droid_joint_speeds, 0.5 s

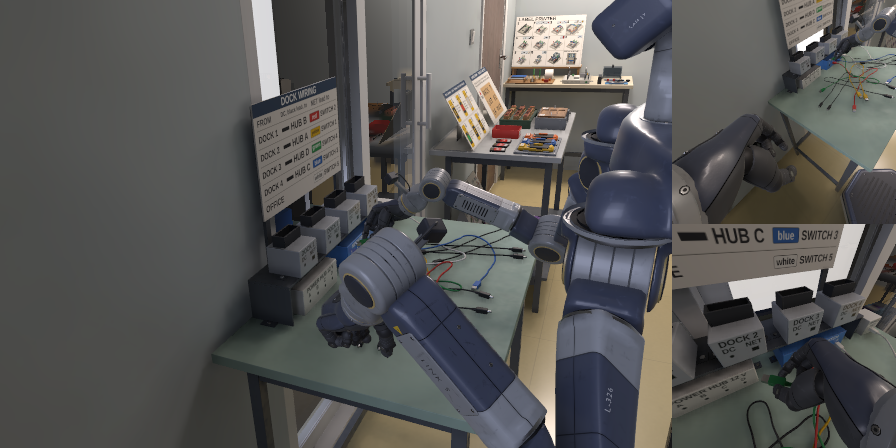R joints 53 43 -52 85 27 -62 60, 634 -326 124, 40 42 -81, 73 -69 0, 2, tips 15 34 124, 16 59 125, 7 45 63, -10 43 56, -22 41 51. L joints 84 63 -48 109 99 -101 3, 364 301 273, -16 -34 -93, -91 42 0, 14, tips 15 -26 124, 16 -68 126, 6 -43 74, -10 -41 66, -21 -39 59. Torso joints 551. Base. Camera 119 891 714, 41 -83 -38, -90 -42 -6

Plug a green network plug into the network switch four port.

[-0.03, 0.01, 0.16, -0.28, -0.69, -0.04, 0.77, 1.00, 0.003, 0.018, -0.011, 0.004, -0.019, -0.012, 0.000, 0.000, 0.000, 0.000, 0.000, 0.000, 0.000, 0.000, 0.000, 0.00, 0.00, 0.00, 0.00, 0.00, 0.00, 0.00, 0.85, 0.000, 0.000, 0.000, 0.000, 0.000, 0.000, 0.000, 0.000, 0.000, 0.000, 0.000, 0.000, 0.000, 0.000, 0.000, -0.001, 0.000, 0.000, 0.000]
